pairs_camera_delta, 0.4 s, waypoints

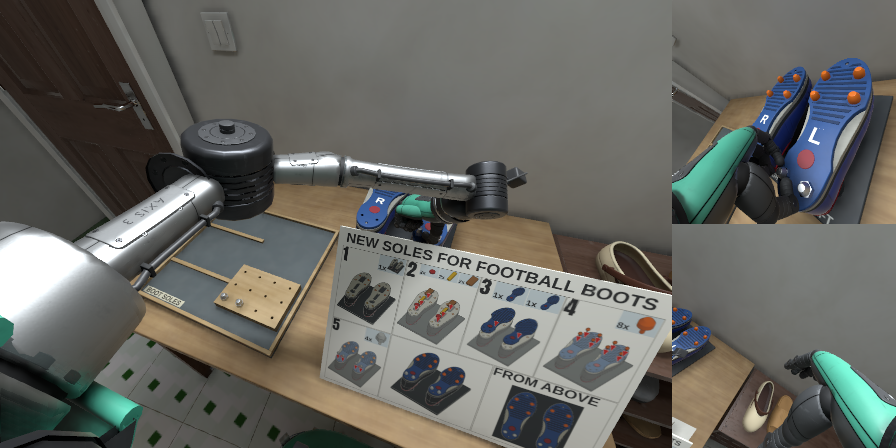R 462 -157 137, 4 71 70, 34 -67 66, 96, tips 15 -12 123, 21 106 124, 4 106 125, -13 107 122, -28 104 102. L 177 23 563, 4 70 71, 46 62 -64, 8, tips 18 -30 106, 18 -63 107, 6 -43 74, -10 -40 66, -21 -39 59. Base. Head 20 39. Camera 553, -4 -71 -71

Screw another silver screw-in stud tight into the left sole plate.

R: position x=-1 y=+0 z=+0 | L: position x=+0 y=+1 z=+0 rotation rx=-0.3 ry=+0.8 rz=+0.8 grip=-6 thumb thumb_x=+0 thumb_y=-4 thumb_z=+0 index index_x=+0 index_y=+5 index_z=+0 middle middle_x=+0 middle_y=+0 middle_z=+0 ring ring_x=+0 ring_y=+0 ring_z=+0 little little_x=+0 little_y=+0 little_z=+0 | base forward=+0 left=+0 turn_left=+0.0
